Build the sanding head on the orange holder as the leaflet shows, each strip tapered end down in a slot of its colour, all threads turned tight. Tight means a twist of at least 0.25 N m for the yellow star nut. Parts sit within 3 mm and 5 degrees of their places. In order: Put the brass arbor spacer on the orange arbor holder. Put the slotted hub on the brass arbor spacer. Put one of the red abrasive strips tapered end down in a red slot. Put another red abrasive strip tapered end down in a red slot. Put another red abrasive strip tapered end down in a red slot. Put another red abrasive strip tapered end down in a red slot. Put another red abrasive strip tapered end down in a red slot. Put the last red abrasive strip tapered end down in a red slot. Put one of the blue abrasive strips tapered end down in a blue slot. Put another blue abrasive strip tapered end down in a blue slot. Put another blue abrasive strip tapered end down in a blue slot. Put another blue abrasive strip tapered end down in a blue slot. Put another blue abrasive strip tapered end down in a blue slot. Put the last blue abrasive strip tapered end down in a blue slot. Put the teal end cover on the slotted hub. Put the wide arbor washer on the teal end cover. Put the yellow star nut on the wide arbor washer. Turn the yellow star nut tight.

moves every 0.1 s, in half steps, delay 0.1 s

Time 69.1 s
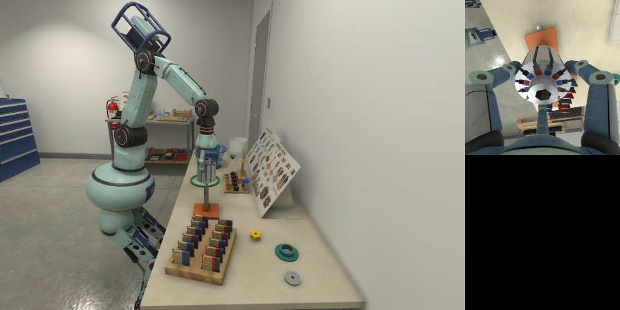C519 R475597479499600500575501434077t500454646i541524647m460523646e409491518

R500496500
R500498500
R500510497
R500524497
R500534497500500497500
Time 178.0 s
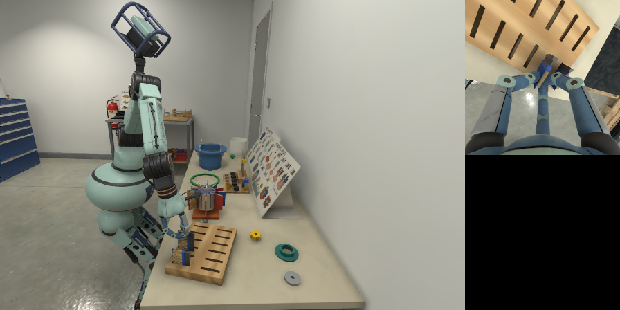C519 R462627408525597498492500400003t500488645i504506643m493505643e418516472

R513436603502432509500t500517490i484488487m516489488
R515440612504426507500t500517491i484488488
R517442613507424505500i485488488m515490489
R517442613507424502500t500516491
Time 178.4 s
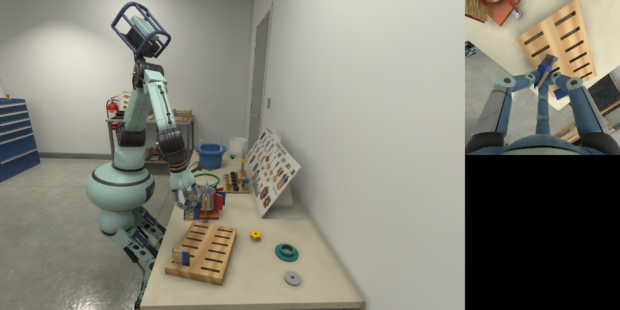C519 R465613430518598509542501409003t500488645i504506643m493506643e416505486

R515446612509426498500
R512454601509432498500i486489489m514490490
R510466584509442498500t500515492
R509480564509456498500i486489490m513491490
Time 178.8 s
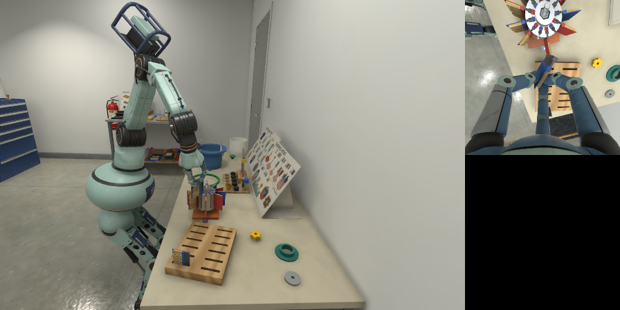C519 R467602453511597521581504442003t500488646i504506643m493506643e414498498

R507494544507472496500
R504516523506486498500i487489490m513491491
R502534509503494500500
R501538502t500514492m512491491
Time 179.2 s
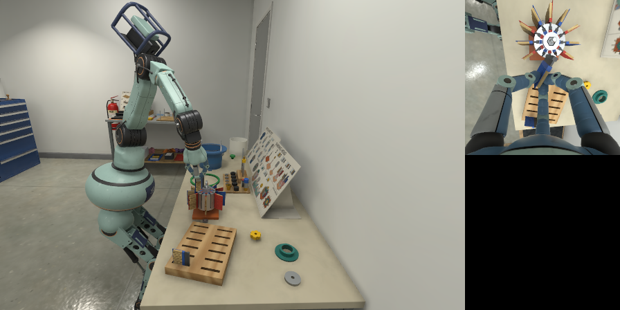C519 R468604462508596527591504459003t500488646i505506644m493506643e415498501

R500534500i488490490
R500518500t500514493i488490491
hold
R500500500
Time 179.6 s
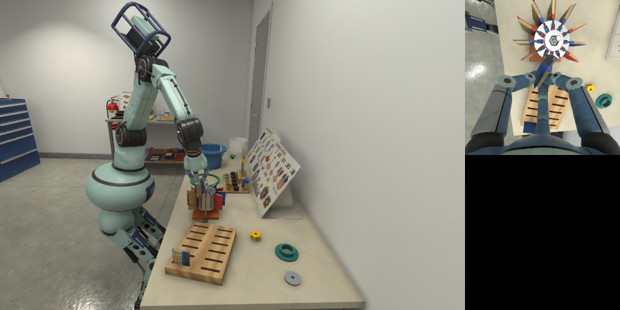C519 R468609462508596527591505459003t500488646i504506643m493506643e417499500

Rm512492492
Rt500513493m511492492
R496504501500498500500i489490492
R493506504i489491492m511492493
R495504504
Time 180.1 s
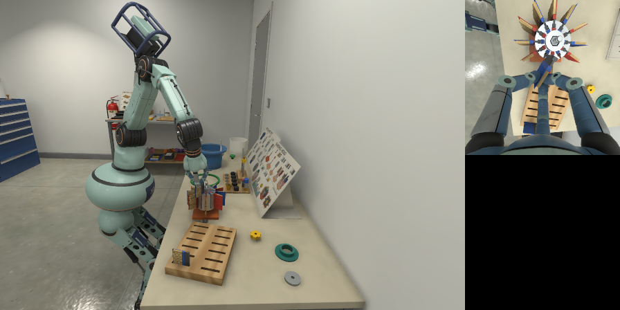C519 R468609462507596527591504460003t500488646i505506644m493506644e417499500

Rm510492493
Rt500512494
Ri490491493m510493493
hold
R500500500500498500500
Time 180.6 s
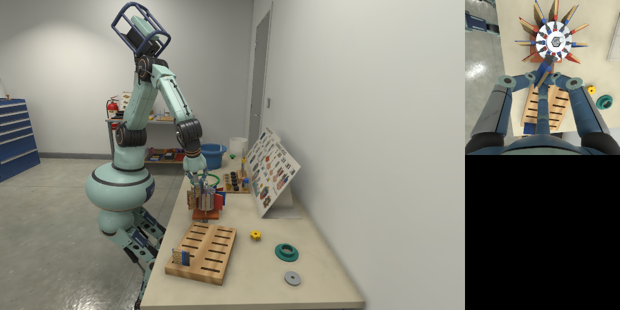C519 R468610462507596527591504460003t500488646i505506644m493506644e417499500

R500502500500496500500
R500506500t500511494m509493494
R500510500
R500510500i491491493
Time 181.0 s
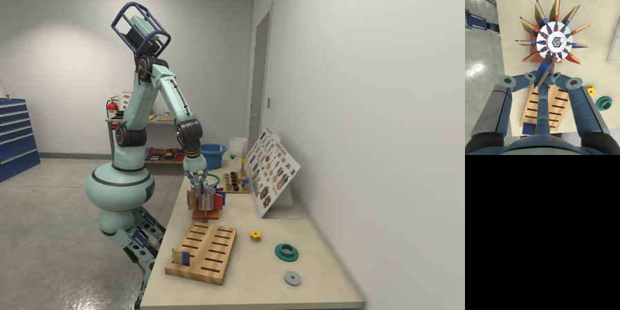C519 R468610462507596527592504461003t500488646i505506644m493506644e417499499

R500510500
hold
hold
R500500500
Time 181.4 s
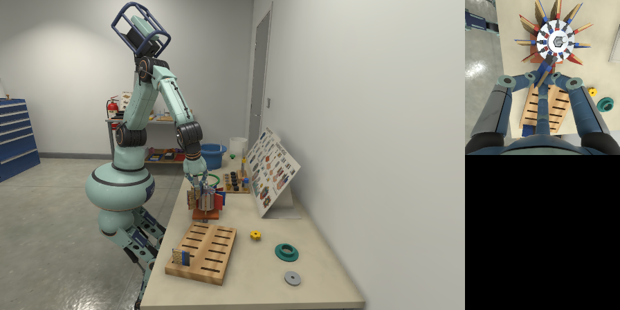C519 R467612462507596528592505461003t500488646i505506644m493506644e418500499

hold
R500502500
R500514500
R501530502500498500500
R501542502
R500550500498500501500
